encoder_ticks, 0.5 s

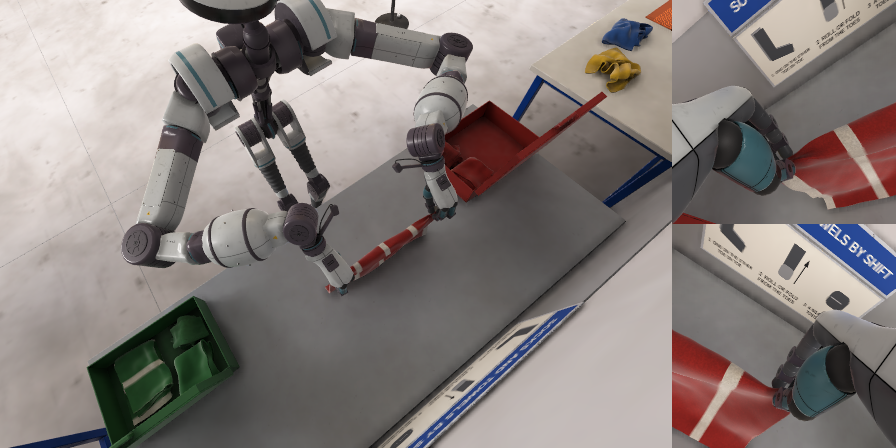R joints 87 52 -64 116 48 -84 59, 717 -194 1055, -1 0 -100, 100 -3 -1, 0, tips 20 44 153, 30 63 155, 5 63 154. L joints 91 51 -69 115 49 -81 59, 724 179 1055, 0 1 -100, -100 2 0, 0, tips 24 -51 151, 28 -74 154, 6 -69 153. Torso joints 498. Base. Camera 954 -305 1988, -38 20 -90, 60 80 -7
3032,2638,1321,3366,2594,1097,2724,0,20,44,153,30,63,155,5,63,154,3084,2628,1258,3353,2606,1124,2722,0,24,-51,151,28,-74,154,6,-69,153,498,0,0,2048

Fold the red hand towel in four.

3022,2603,1301,3277,2566,1153,2693,0,25,78,139,28,40,144,6,53,149,3064,2588,1250,3262,2577,1175,2688,0,25,-75,141,29,-55,147,6,-61,150,498,0,0,2048
